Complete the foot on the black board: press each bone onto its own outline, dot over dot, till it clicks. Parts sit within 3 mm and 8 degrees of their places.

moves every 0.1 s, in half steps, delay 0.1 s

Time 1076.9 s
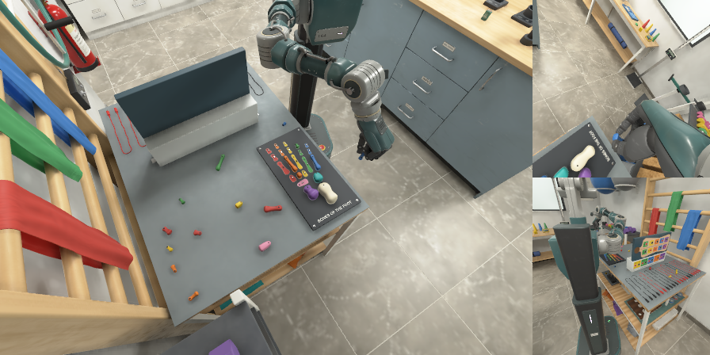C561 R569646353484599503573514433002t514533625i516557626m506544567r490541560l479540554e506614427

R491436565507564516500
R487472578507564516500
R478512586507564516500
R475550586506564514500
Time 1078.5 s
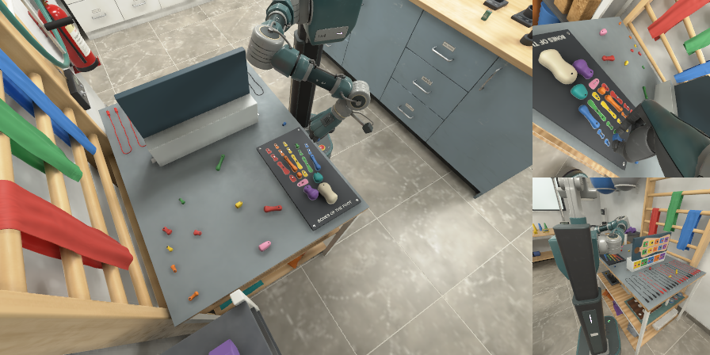C561 R545694398493596526411506455002t514533625i516557626m506544567r490542559l478540554e499618427

R484550504494528511500
R493526501
R499508501499504501500
hold
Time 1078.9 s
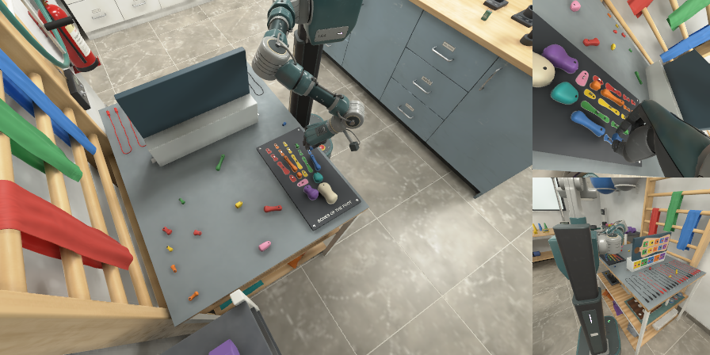C561 R542706398491597524403497475002t514533625i516557626m506544567r490542560l478540554e503625425

R501498504500500500500
hold
hold
R503500500
R501500499
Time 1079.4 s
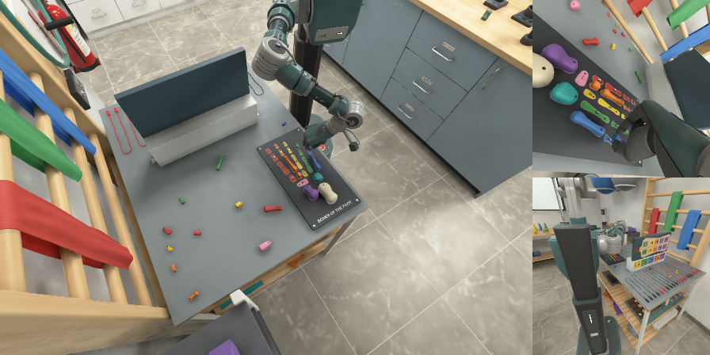C561 R542706398491597524403497476002t514533625i516557626m506544567r490542560l478540554e503625425

hold
R501498501
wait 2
R503506503499500501500
R501512504
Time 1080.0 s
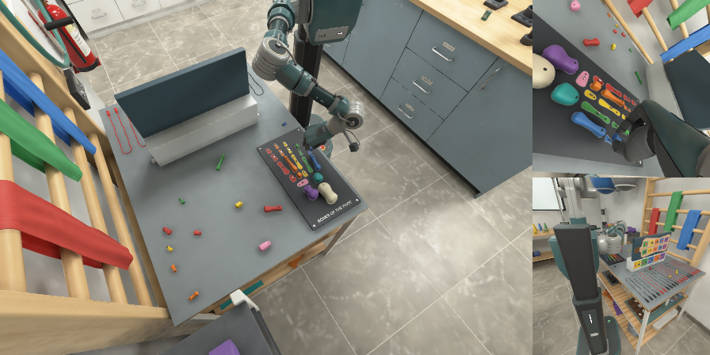C561 R542706398491597524403497476002t514533625i516557626m506544567r490542560l478540554e503625425

R500514503497500500500
R501512501
R501512504
R500510506
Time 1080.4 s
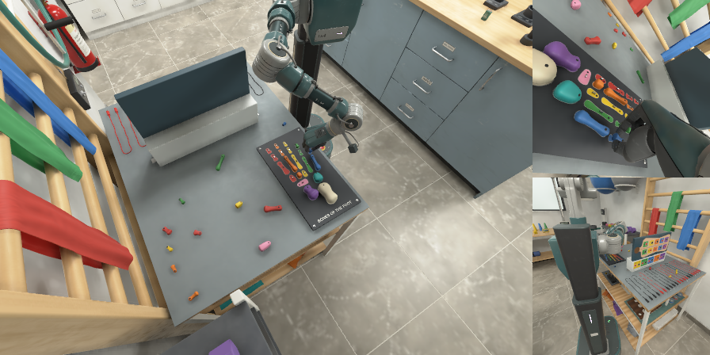C561 R542709398491597522403497476002t514533625i516557626m506544567r490542560l478540554e503627425

R499508504
R500506503
R501504501
hold
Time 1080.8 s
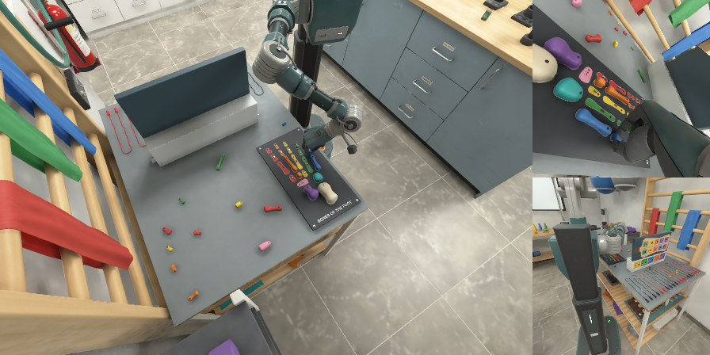C561 R541711398491597522403497476002t514533625i516557626m506544567r490542560l478540554e504628425

hold
Rt500505499i501495498
Rt500502500i500498500
Rt500499500i500501500
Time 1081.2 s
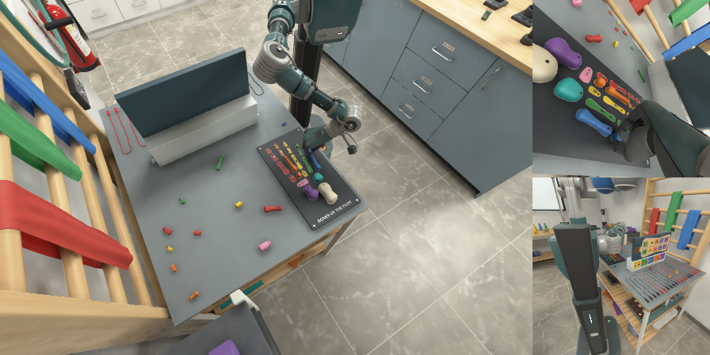C561 R541711398491597522403497476003t514533625i516557626m506544568r490542560l478540554e504628425

Ri500501500
Rt501498500i500502500
Rt501498500i500503500
Rt500496500i499506500m500500501r500500501l500500501
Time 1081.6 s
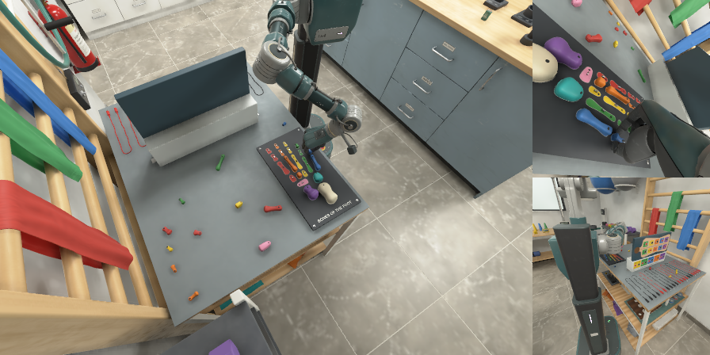C561 R541711398491597522403497476005t514531625i516559626m506544568r490542560l478540554e504628425

Rt500496499i499505499m500499503r500500502l500500502
Rt501497499i500502499m500499504
Rt501500499m500499504r500500502l500500502
Rt501503500m500500502r499500502
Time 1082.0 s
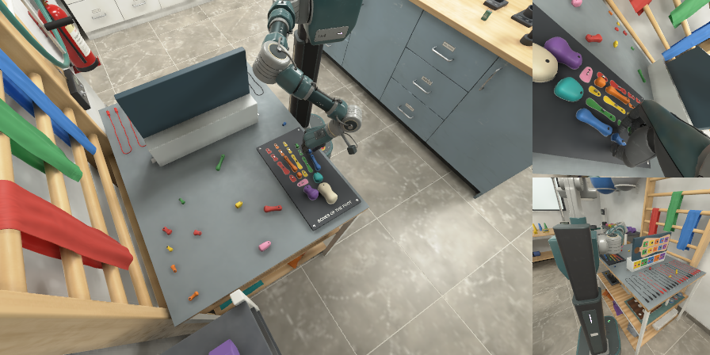C561 R541711398491597522403497476010t515528624i516563625m507543572r490542562l478540557e504628425

R501492504m500500502l500500502
R501486504r500500502
R501482501t500501500
R501482501497500500500t500502500i500498500m500500501r500499502l501499501
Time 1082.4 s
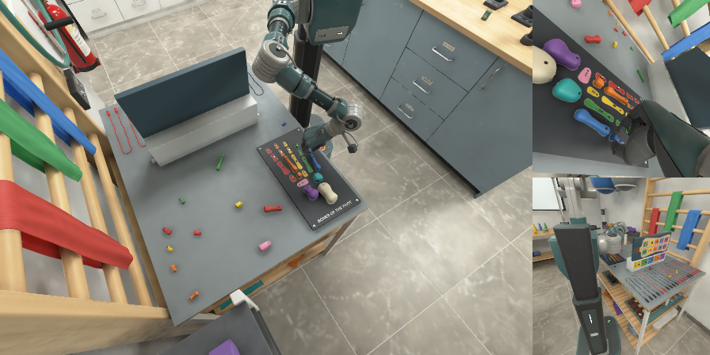C561 R541709398491597522403497476007t515531624i516563625m507543573r490542564l478540558e503627425

R501490510486500494500t500504500i500496500l501499501
R501498516476500487500i500495500r500499501
R500500511482500490500t499504500i500495500
R500502506t499504500i500495500
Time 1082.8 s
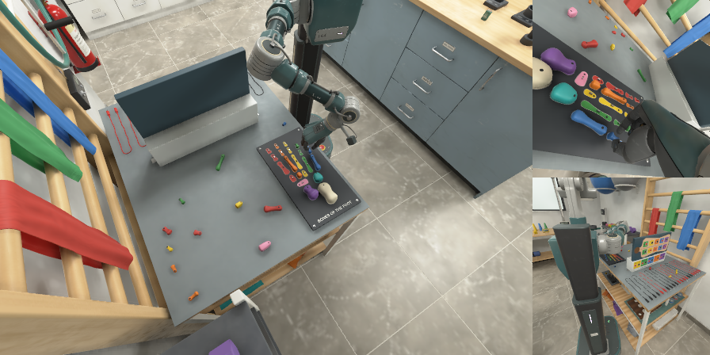C561 R542708400497599511403500476002t515534624i516559625m507543574r490541566l479539559e499626426

Rt500504500i501495500
R501502501500500500500t500504500i501495500
R501504501t500504500i500495500
R500510503t500504500
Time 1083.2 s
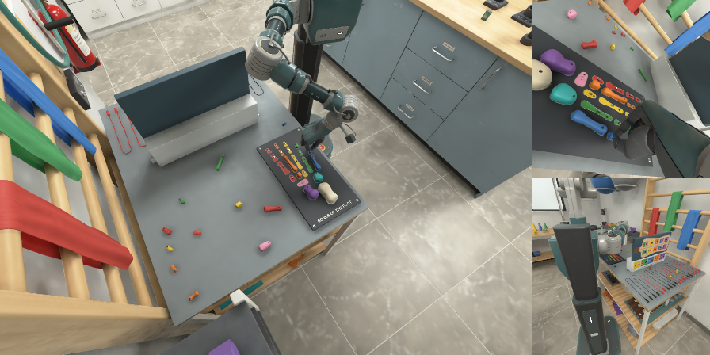C561 R542708400498599510403500476000t515539624i517553626m507543574r490540566l479539559e498626426

R501516501t500502500i500498499
R503522503t501505498i501494498m500500499r500500499
R503528503t501507497i501493497m500500497r500500497l500500498e509510497
R503532503
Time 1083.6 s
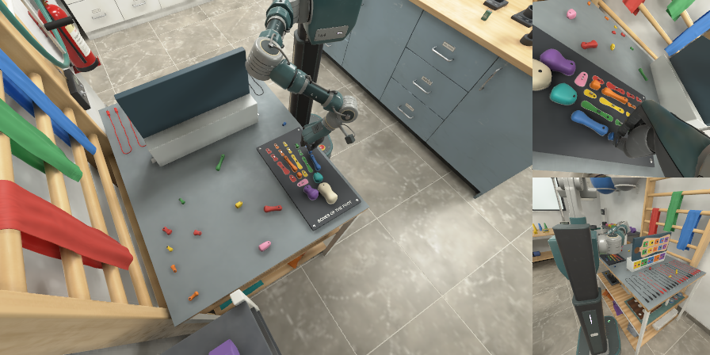C561 R541709399497600509403500476000t515540624i517549625m507543574r490540565l479539559e498627426

Rm500500497r500500497l500500497
Rm500500497r500501498
hold
hold
R504508504
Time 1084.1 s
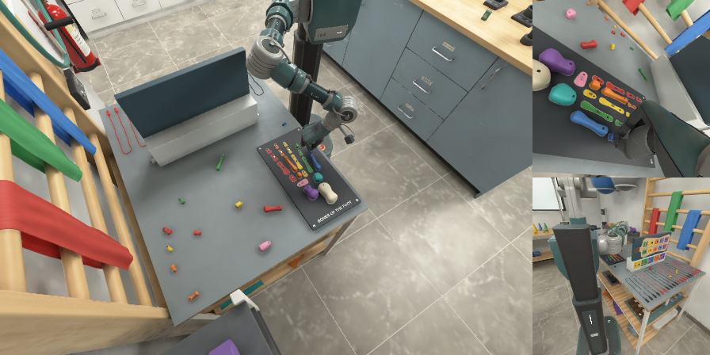C561 R541710399497600509403499476000t514539624i517548624m507543569r490541562l479539556e498626426

R501482504i501496499r500500499l500501499
R482448504497490503500t501499500i500504501m500500501r500499500l501500500
R459414507493480507500t501486501i498520502m500500503r500500502l500500502
R438394511490474507500t501478501i497528501m500500505r500498503l500500503e428430538
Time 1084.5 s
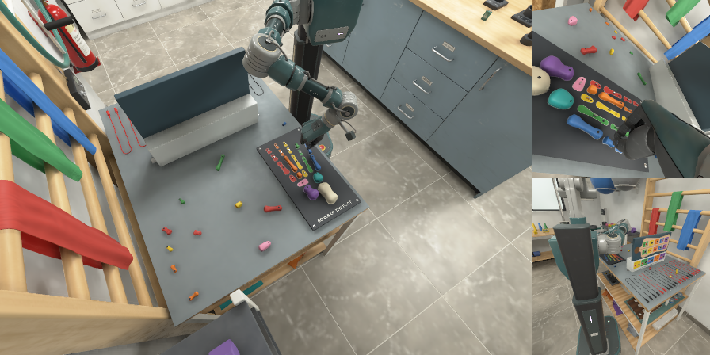C561 R537700399495600507405497469000t514536624i517552626m507543570r490541562l479539556e492620429

R428390512489472506500t501480500i498525499r500499503e418430550
R424392514486472506500r500500502l500500502e408440563
R421394516486472506500e401454576
R418396519486472503500r500500501e391472591
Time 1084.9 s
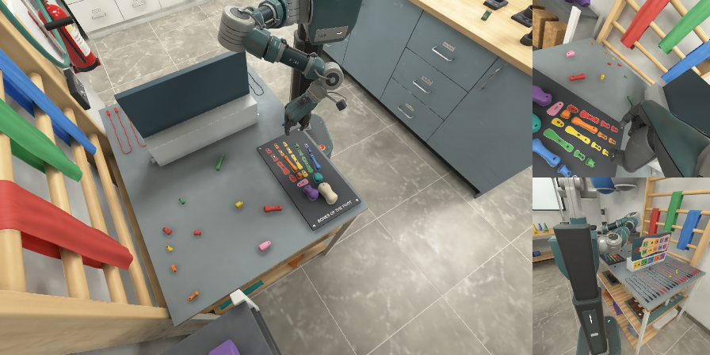C561 R520676401491600496414490450028t515517624i515577625m507543574r490540565l478540559e472607442

R414398523483472500500r500500501e386494607
R411404526483474497500e385520619
R408406529483476497500e390550628
R405410532483476494500e403582632
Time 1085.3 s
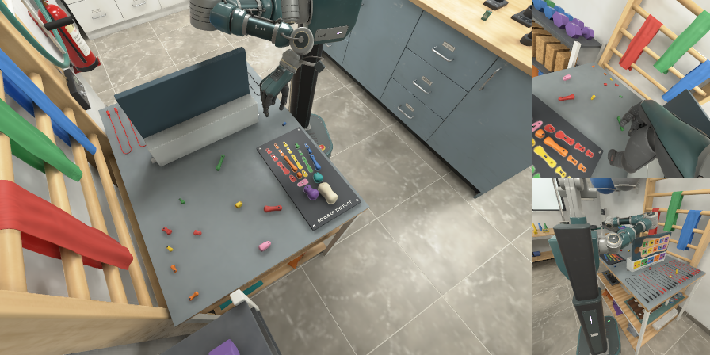C561 R500655406495598482425485436029t515516624i515577625m507543574r490540566l478540559e447610467

R404414536483478494500
R399420540484480493500
R398426545484482493500
R395432550485484490500
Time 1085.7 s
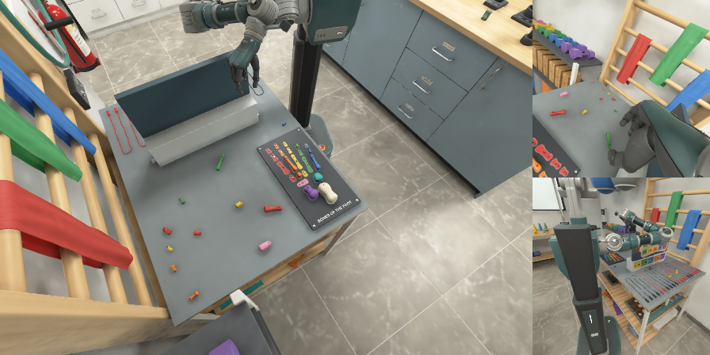C561 R482639412504596472434482427029t515516624i515577625m507543574r490540566l478540559e436627487

R392440556486486491500e497600579
R388454563486490491500e507586572
R388468569487494493500e511574571
R391486574490496493500e517568568
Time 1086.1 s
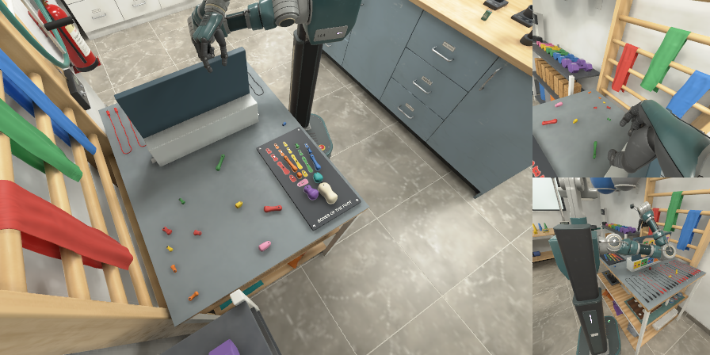C561 R455627425515591462439478424029t515516624i515577625m507543574r490540566l478540559e435653507

R395502581493496493500e521560569
R400522584496496493500e526564564
R405540583499498496500e529560558
R412554581501498496500e532548569
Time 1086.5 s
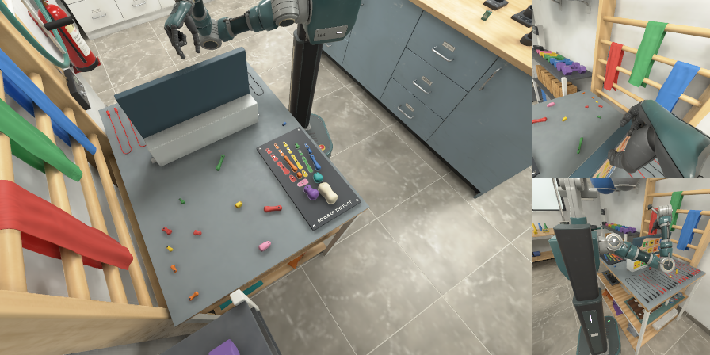C561 R432631443521589459440479423029t515516624i515577625m507543574r490540566l478540559e440666521

R417564582503496497500
R423572579506494497500
R429582573506494497500
R433588569506494497500e532534533
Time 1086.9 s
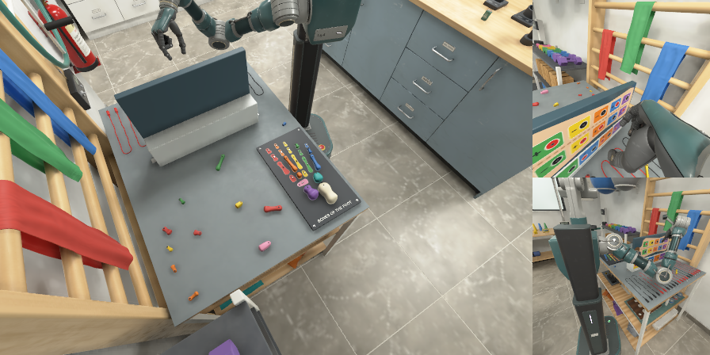C561 R417644458525589462442482420029t515516624i515577625m507543574r490540566l478540559e446672531

R435594565509494497500e528528526
R437598559510492499500e521520521
R442602555510492499500e517514517
R443608548510492496500e511508511
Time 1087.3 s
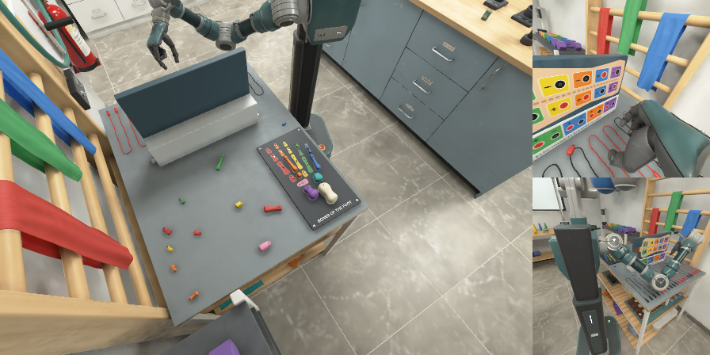C561 R402665472529590468446488416029t515516624i515577625m507543574r490540566l478540559e452679538

R446610542510490496500e504502504
R452606534511490497500
R457598525510492499500
R466580517509494497500
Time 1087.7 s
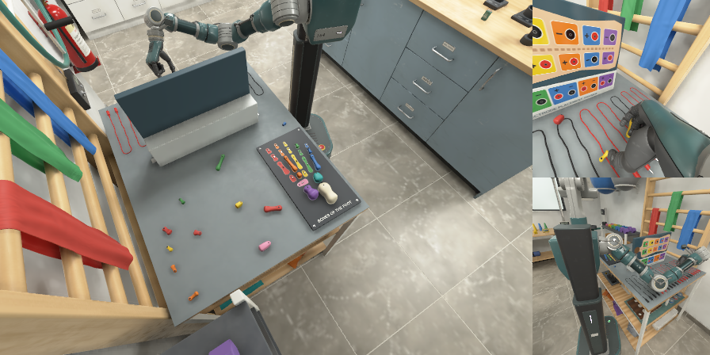C561 R391688481535591477452496412029t515516624i515577625m507543574r490540566l478540559e454680539

R477560511507494499500
R490530504
R500508500
R503498497
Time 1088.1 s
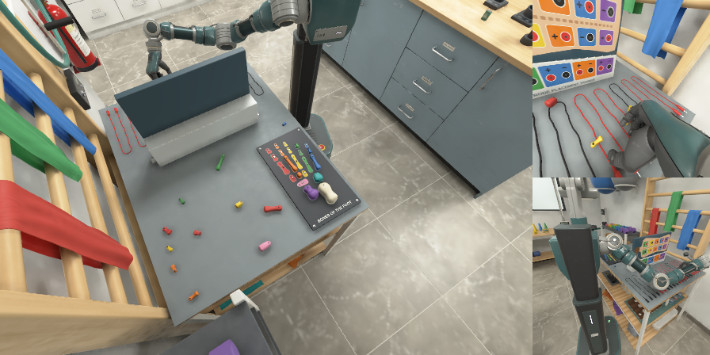C561 R386699484537591481455500411029t515516624i515577625m507543574r490540566l478540559e452679538

hold
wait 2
R503498497
R503498494
hold
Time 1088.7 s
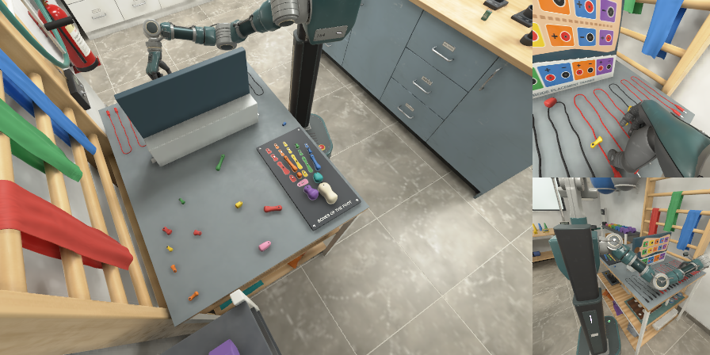C561 R386699483536591481455500411029t515516624i515577625m507543574r490540566l478540559e452679538

hold
hold
B502502500
B509508500
B519518500
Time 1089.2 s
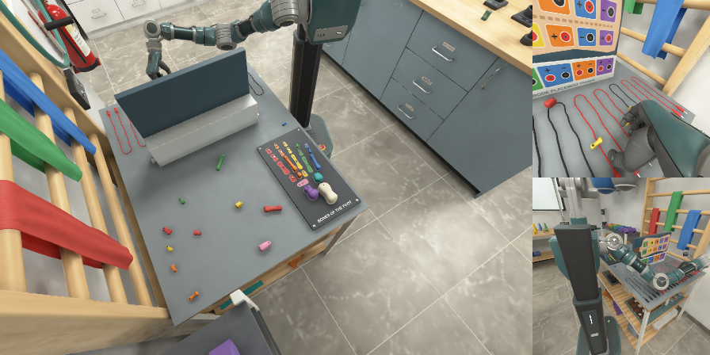C561 R386699483536591481455500411029t515516624i515577625m507543574r490540566l478540559e452679538

B528528500
B536536501
B541541501
B544543501
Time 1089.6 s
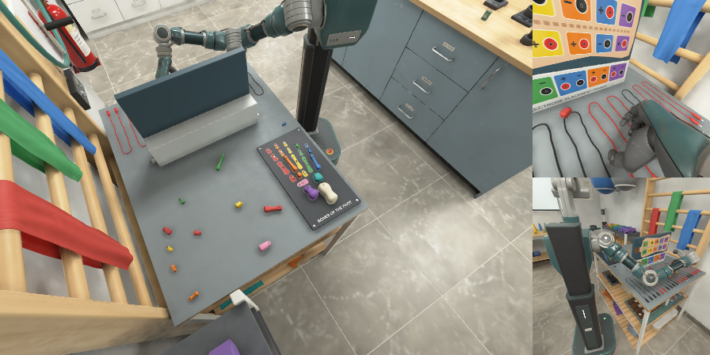C561 R402699472536591482455500411029t515516624i515577625m507543574r490540566l478540559e465679529

R500500500 B543543501
B540540501
B535534500
B527527500
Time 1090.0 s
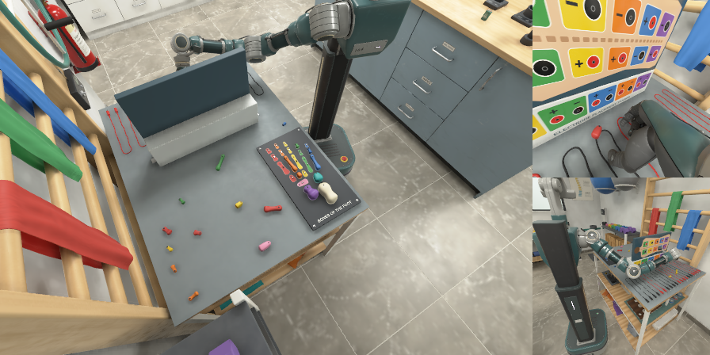C561 R423699456536591482455500411029t515516624i515577625m507543574r490540566l478540559e486679513

B518518500
B508508500
hold
hold
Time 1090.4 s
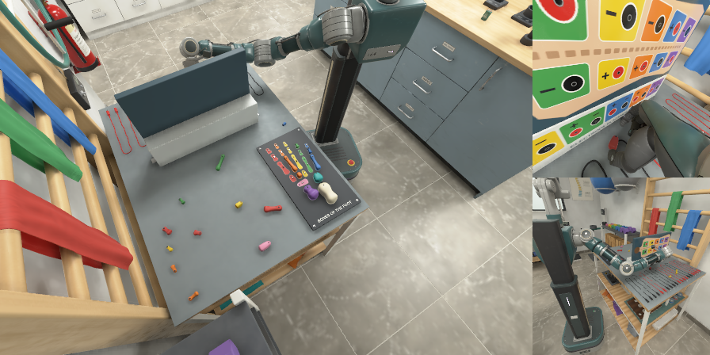C561 R431699451536591482455500411029t515516624i515577625m507543574r490540566l478540559e496678506

hold
hold
hold
hold
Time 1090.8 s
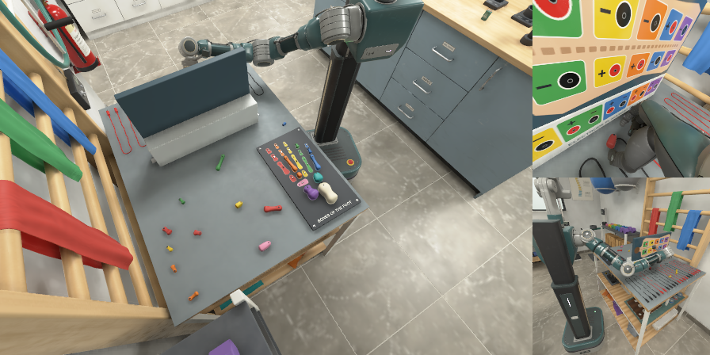C561 R430699452536591482455500411029t515516624i515577625m507543574r490540566l478540559e496679507

hold
hold
hold
R501516496
R500534492
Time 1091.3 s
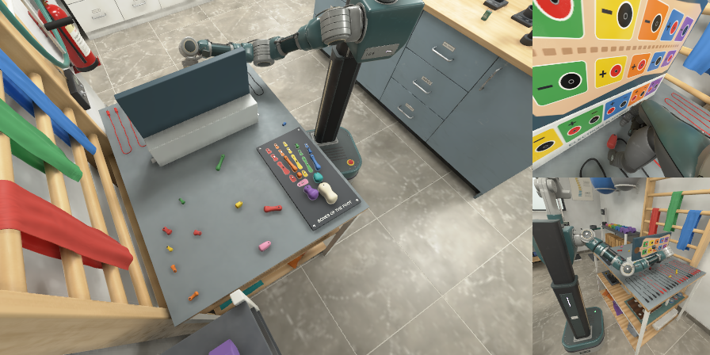C561 R430699452536591482455500411029t515516624i515577625m507543574r490540566l478540559e496679507

R500540492
R501534496
R503520497
hold
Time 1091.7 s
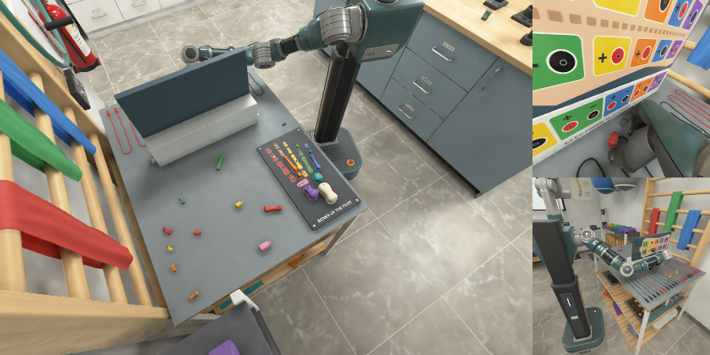C561 R430707450537591482455500410029t515516624i515577625m507543574r490540566l478540559e497681505

hold
R503498500
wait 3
R501498501
hold
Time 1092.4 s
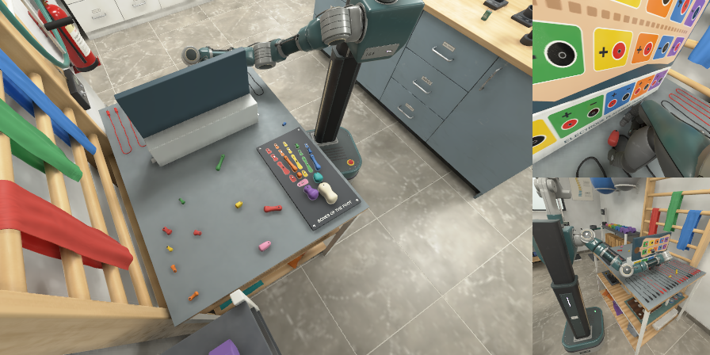C561 R430708450536591482455500411029t515516624i515577625m507543574r490540566l478540559e497681505

hold
hold
R506512489501502501500
R509524480
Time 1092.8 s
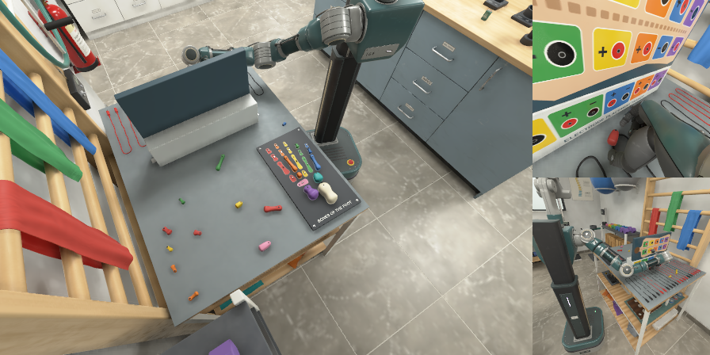C561 R430707451536591482455500411029t515516624i515577625m507543574r490540566l478540559e497681506

R509528486500502500500
R504524493
R501516499
R503510500t500503500i500498500
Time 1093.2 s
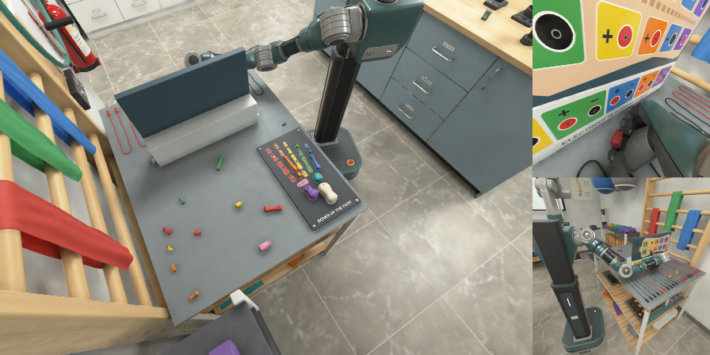C561 R430713448536591481454500411029t515516624i515577625m507543574r490540566l478540559e499684505

R504506499t500505500i500496500
hold
R501504499t499504500i500496500
R501504499t499504500i500496500
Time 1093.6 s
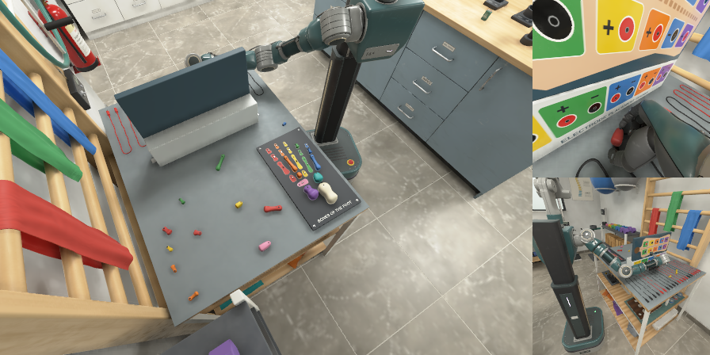C561 R431714448536591481454500411025t516519624i515574625m507543574r490540566l478540559e499684504

hold
Rt499505500i500497500
Ri500496501
Rt499505500
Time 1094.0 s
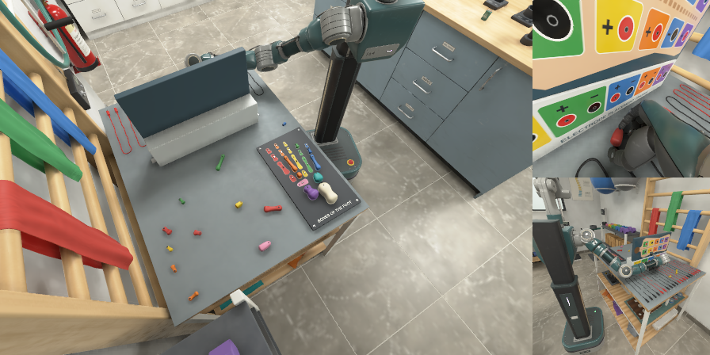C561 R430714449536591482454500411022t516519625i515570625m507543574r490540566l478540559e499684504

Rt499506500i500495500
Rt499502500
R504502499t499505499i501495499
R504488499t499509498i501491498m500500497r500500497l501500498
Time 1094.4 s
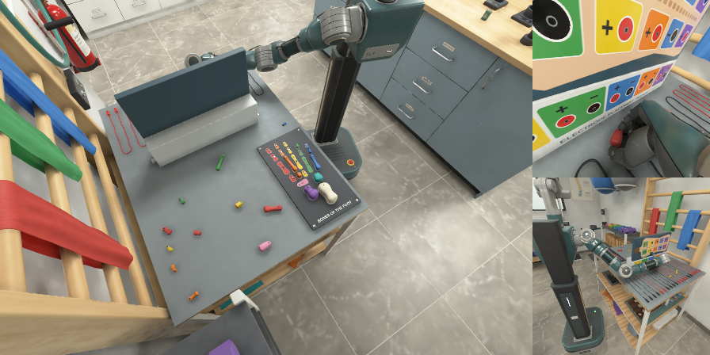C561 R430714448536591481454500411018t516522625i515567626m507543574r490540566l478540559e499684504

R504472499500504500500t499510498
R504450499500512500500t500509498m500500497r500500497l501500497
R504440501500520500500t501505499i501494499m500500497r500500497
R504444501500520500500m500500497r500500497l500500498
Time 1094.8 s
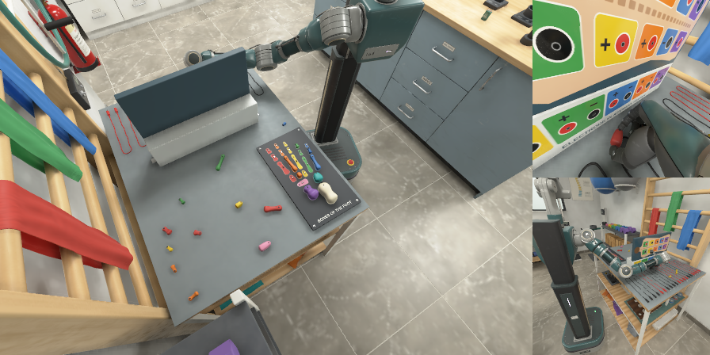C561 R430709448535591480451500413017t515523624i515567626m507543571r490540563l479540557e499683506

R503458500501516499500r500501498l500501498
R501476499501510499500
hold
hold
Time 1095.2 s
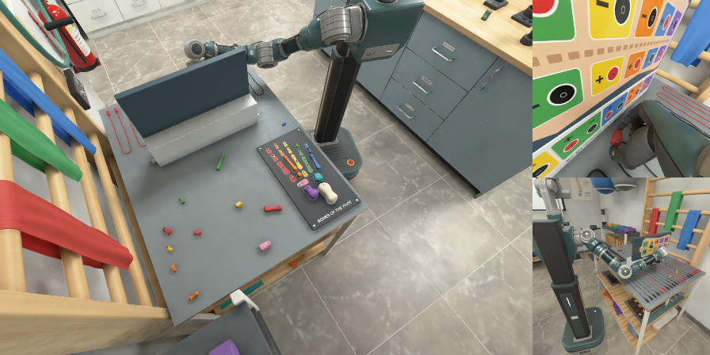C561 R431700448533591477440501420017t516523624i516567626m507543568r491541560l479540555e500682508

hold
B500501499
B502503496
B505507491
B507512486
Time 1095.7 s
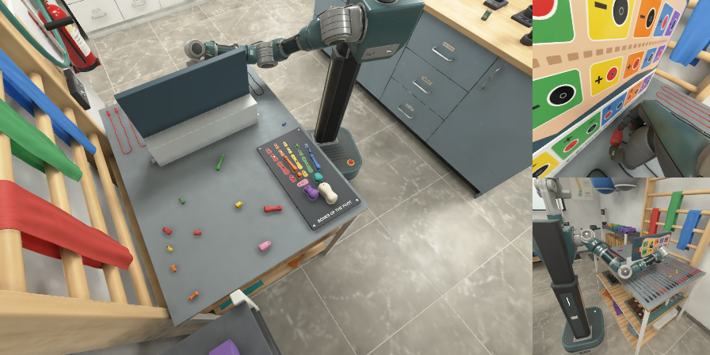C561 R431700449533591476440501420017t516523624i516567626m507543568r491541560l479541555e500682509

B510516481
B512519477
B515523472
B517526468
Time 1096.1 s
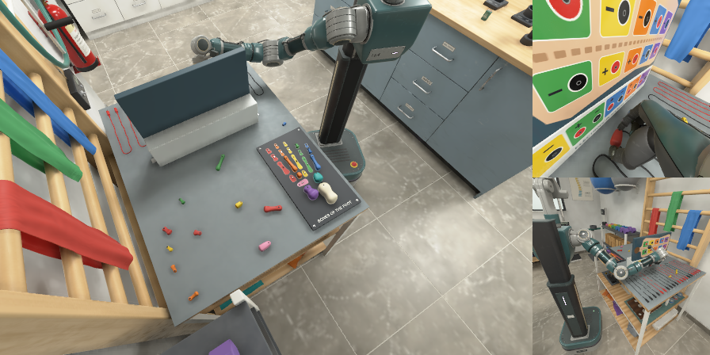C561 R436700457531591474435501424017t516523624i516567626m507543568r491541560l479541555e511682512

B519529463
B521533460
B524536456
B526539452
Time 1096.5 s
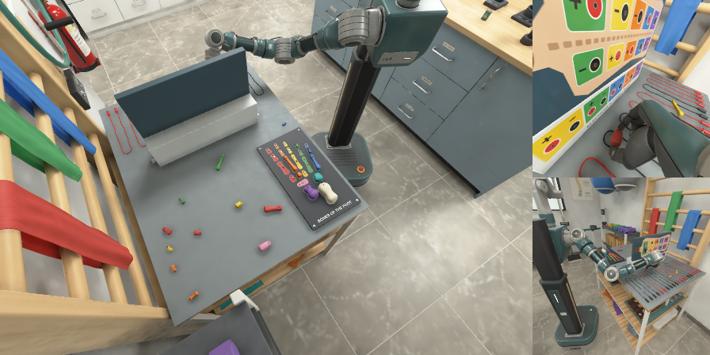C561 R447700469528591471427501432017t516523624i516567626m507543568r491541560l479541555e528682516

B528541447
B530544444
B533547441
B534550438
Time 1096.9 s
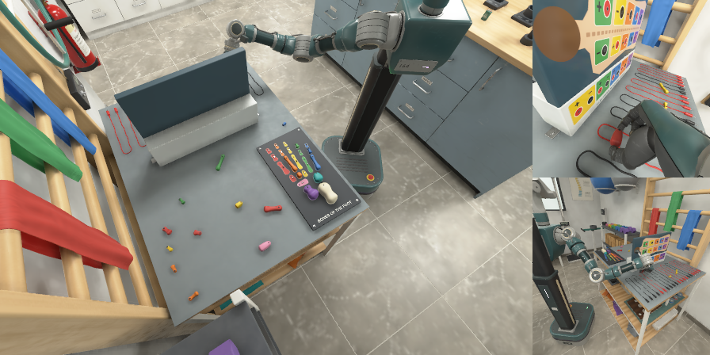C561 R461700483524591467418501443017t516523624i516567626m507543568r491541560l479541555e546682518

B536552435
B537553433
B539555431
B540556429
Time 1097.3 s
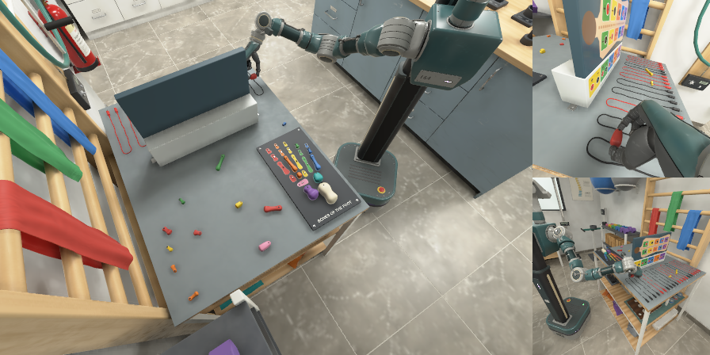C561 R488700500516591463407501462017t516523624i516567626m507543568r491541560l479541555e582682514

R501498496 B541558426
B541559425
B542560424
B543561423
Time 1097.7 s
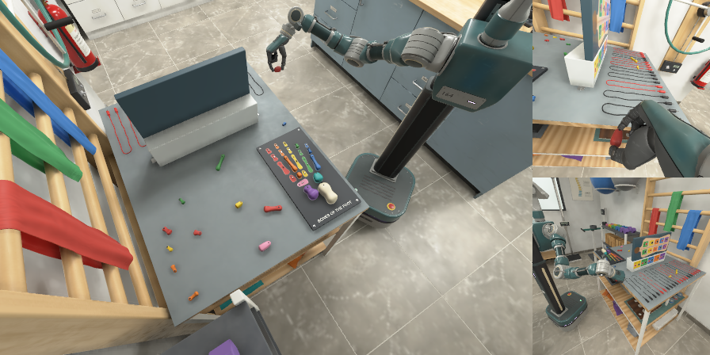C561 R514700509509591460402501481017t516523624i516567626m507543568r491541560l479541555e606682507

B544561422
B544561421
B544561421
B544562422
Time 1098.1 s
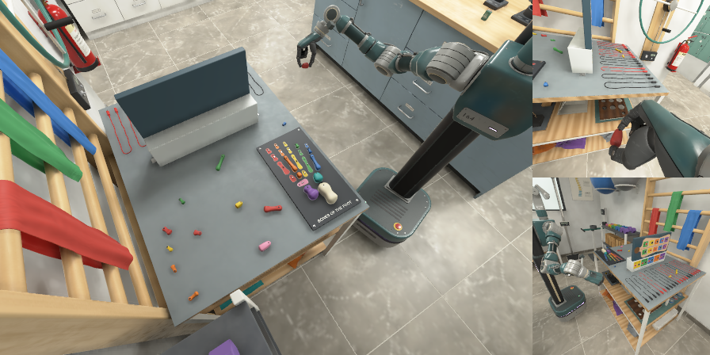C561 R548700514499591459400501504017t516523624i516567626m507543568r491541560l479541555e636682491

B543561423
B543560423
B542559424
B541559426
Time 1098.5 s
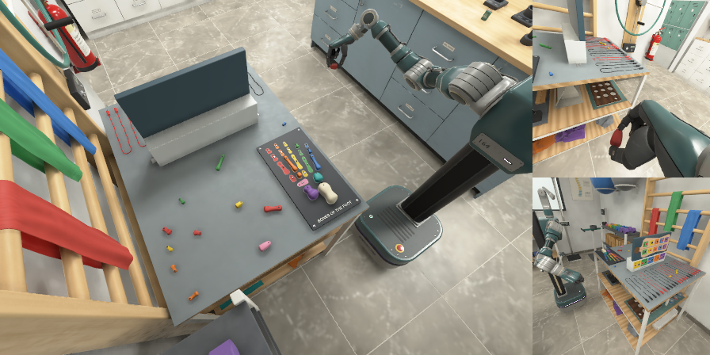C561 R581699511489591461404501528017t516523624i516567626m507543568r491541560l479541555e662682468

B540558428
B539556429
B538554431
B537552433
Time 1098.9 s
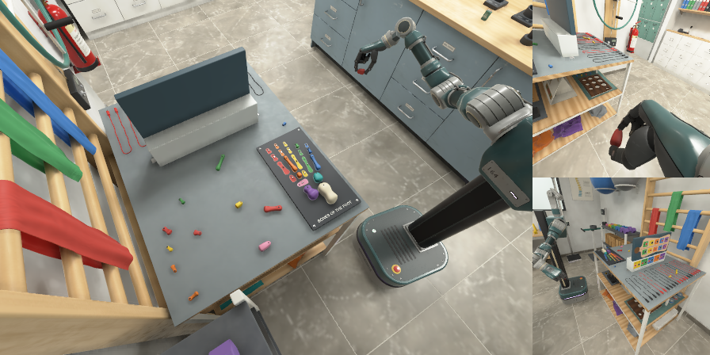C561 R611699501481591464412501548017t516523624i516567626m507543568r491541560l479541555e680682441

B535551436
B533548439
B531546443
B529543446
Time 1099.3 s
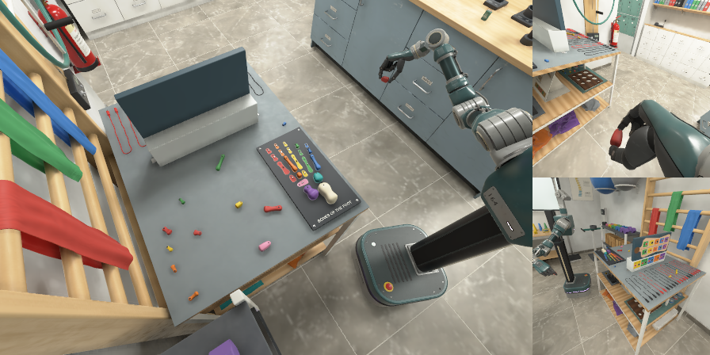C561 R635700487474591468423501564017t516523624i516567626m507543568r491541560l479541555e691682414

B527541450
B525538453
B523534457
B521531461
